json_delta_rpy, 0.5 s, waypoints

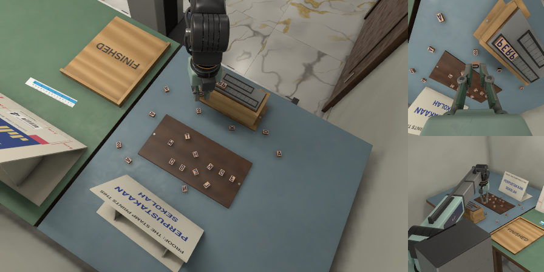R 446 -632 111, 0 0 -100, 74 68 -1, 15. Camera 603 -979 743, -13 36 -92, 86 50 7

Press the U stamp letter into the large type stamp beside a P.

{"arm": {"position": {"x": 54.3, "y": 62.9, "z": 19.6}, "rotation": {"roll": 0.3, "pitch": 0.0, "yaw": 37.8}, "grip": 0.00}}
